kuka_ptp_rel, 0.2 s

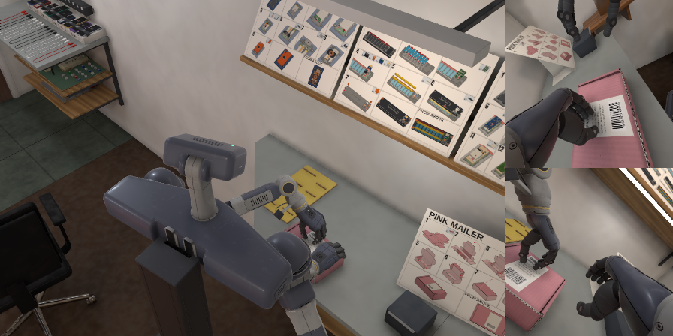R joints -67 -43 22 132 -49 -62 75, 376 -186 165, 50 -7 -86, 85 -12 51, 51, tips 15 14 124, 21 80 125, 4 80 125, -13 80 122, -27 83 109. L joints 1 37 -36 70 49 -78 -52, 481 -56 80, 1 2 -100, -8 100 2, 21, tips 15 -28 125, 21 -65 125, 4 -64 125, -12 -65 122, -28 -68 109. Torso joints 696. Base. Camera -567 -642 1545, 57 46 -68, 59 -81 -5

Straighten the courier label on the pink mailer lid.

R: PTP_REL {A1 0.24, A2 -0.66, A3 0.75, A4 0.57, A5 1.12, A6 0.84, A7 -0.58}
R: GRIP(51.8)
L: PTP_REL {A1 1.31, A2 -2.34, A3 -0.51, A4 3.81, A5 -1.11, A6 -1.23, A7 0.92}
L: GRIP(22.2)
L: SET_index({index_x 0.5, index_y 1.1, index_z -0.5})
SET_torso({t1 -1.1})
